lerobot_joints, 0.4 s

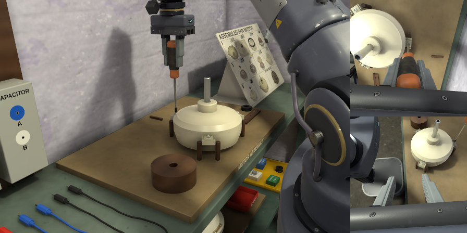R joints 72 9 37 97 15 89 -127, 330 -342 277, 1 70 -71, 100 0 1, 46. L joints -44 64 -19 45 0 85 122, 538 -118 234, 0 0 -100, 100 -3 0, 29. Torso joints 543. Base. Camera 60 577 405, 53 -77 -37, -83 -56 -3
{"right_j1.pos": 71.8, "right_j2.pos": 9.2, "right_j3.pos": 36.5, "right_j4.pos": 97.3, "right_j5.pos": 14.6, "right_j6.pos": 89.4, "right_j7.pos": -127.2, "right_grip.pos": 42, "left_j1.pos": -44.1, "left_j2.pos": 63.5, "left_j3.pos": -19.2, "left_j4.pos": 44.7, "left_j5.pos": 0.5, "left_j6.pos": 84.5, "left_j7.pos": 121.9, "left_grip.pos": 26, "t1.pos": 543.0, "forward.pos": 0.0, "left.pos": 0.0, "turn_left.pos": 0.0}

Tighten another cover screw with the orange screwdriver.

{"right_j1.pos": 71.7, "right_j2.pos": 9.3, "right_j3.pos": 36.5, "right_j4.pos": 97.2, "right_j5.pos": 14.6, "right_j6.pos": 89.4, "right_j7.pos": -127.1, "right_grip.pos": 42, "left_j1.pos": -43.3, "left_j2.pos": 64.0, "left_j3.pos": -17.5, "left_j4.pos": 45.0, "left_j5.pos": -0.9, "left_j6.pos": 83.6, "left_j7.pos": 113.6, "left_grip.pos": 0, "t1.pos": 543.0, "forward.pos": 0.1, "left.pos": 0.0, "turn_left.pos": 0.0}
